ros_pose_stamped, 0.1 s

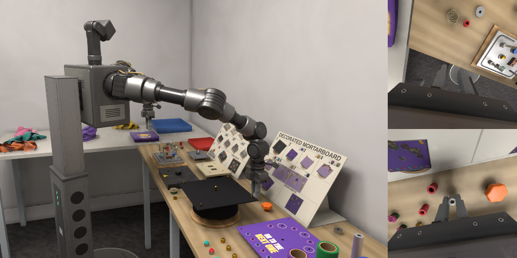R 467 -670 30, 0 0 -100, -33 -95 0, 16. L 470 213 166, 0 0 -100, -20 -98 0, 28. Base. Camera -522 -1408 611, 63 74 -23, 76 -65 1
right_pose: {position: {x: 0.4666, y: -0.6704, z: 0.0302}, orientation: {x: -0.986, y: 0.166, z: -0.001, w: 0.001}}
right_gripper: {position: 0.0162}
left_pose: {position: {x: 0.4698, y: 0.2130, z: 0.1659}, orientation: {x: 0.995, y: -0.099, z: 0.000, w: 0.002}}
left_gripper: {position: 0.0277}
base: {forward: 0.0000, left: 0.0000, turn_left: 0.000}

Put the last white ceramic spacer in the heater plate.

right_pose: {position: {x: 0.4607, y: -0.6244, z: 0.0630}, orientation: {x: -0.986, y: 0.166, z: -0.001, w: 0.001}}
right_gripper: {position: 0.0101}
left_pose: {position: {x: 0.4690, y: 0.2134, z: 0.1662}, orientation: {x: 0.995, y: -0.099, z: 0.000, w: 0.002}}
base: {forward: -0.0001, left: 0.0000, turn_left: 0.000}
